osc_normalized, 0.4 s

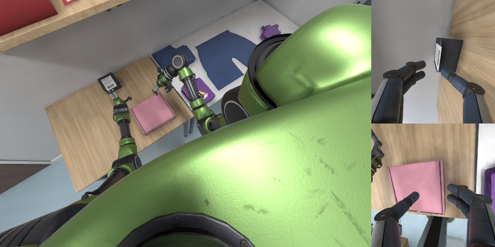R 519 -151 982, 17 24 -96, 0 -97 -24, 55, tips 0 -36 145, 12 36 147, -12 35 147. L 753 119 899, 100 2 -7, -7 0 -100, 30, tips 0 24 145, 12 -23 147, -12 -23 147. Base. Camera 77 -30 1658, 26 -18 -95, -56 -83 0

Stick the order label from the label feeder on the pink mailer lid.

[0.001, 0.003, -0.095, 0.000, 0.000, 0.000, 0.12, 0.000, 0.000, 0.000, 0.000, 0.000, 0.000, 0.000, 0.000, 0.000, 0.001, 0.003, -0.099, 0.000, 0.000, 0.000, 0.52, 0.000, 0.000, 0.000, 0.000, 0.000, 0.000, 0.000, 0.000, 0.000, 0.000, 0.000, 0.000]
